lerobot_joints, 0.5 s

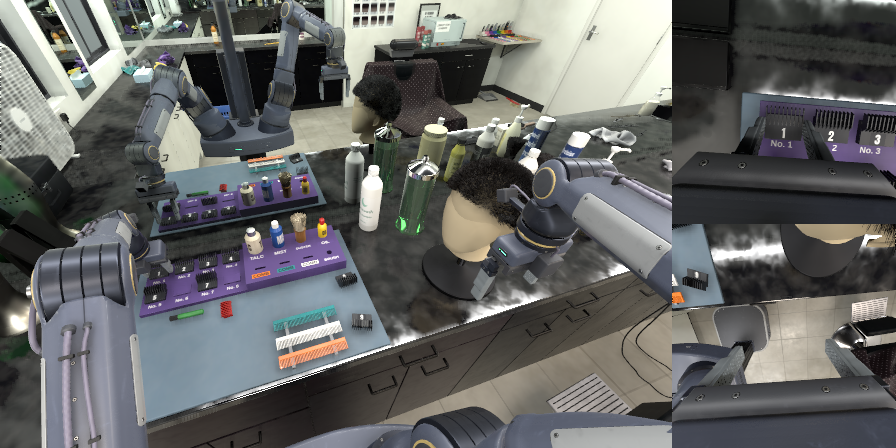R joints 2 -15 -21 107 -24 80 -21, 261 -419 244, 0 0 -100, 0 -100 0, 110. L joints -9 61 -42 56 25 52 -23, 684 313 41, 27 0 -96, 0 -100 0, 49. Torso joints 582. Base. Camera 52 -25 682, 71 -22 -67, -29 -96 0
{"right_j1.pos": 2.1, "right_j2.pos": -15.3, "right_j3.pos": -21.4, "right_j4.pos": 106.6, "right_j5.pos": -24.3, "right_j6.pos": 80.2, "right_j7.pos": -20.6, "right_grip.pos": 100, "left_j1.pos": -8.5, "left_j2.pos": 61.3, "left_j3.pos": -42.0, "left_j4.pos": 55.6, "left_j5.pos": 24.5, "left_j6.pos": 52.1, "left_j7.pos": -22.9, "left_grip.pos": 45, "t1.pos": 582.2, "forward.pos": 0.0, "left.pos": 0.0, "turn_left.pos": 0.0}

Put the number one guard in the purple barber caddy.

{"right_j1.pos": 2.1, "right_j2.pos": -15.3, "right_j3.pos": -21.4, "right_j4.pos": 106.6, "right_j5.pos": -24.3, "right_j6.pos": 80.2, "right_j7.pos": -20.6, "right_grip.pos": 100, "left_j1.pos": -8.4, "left_j2.pos": 61.8, "left_j3.pos": -42.1, "left_j4.pos": 55.0, "left_j5.pos": 24.3, "left_j6.pos": 52.7, "left_j7.pos": -22.7, "left_grip.pos": 59, "t1.pos": 582.1, "forward.pos": 0.1, "left.pos": 0.0, "turn_left.pos": 0.0}
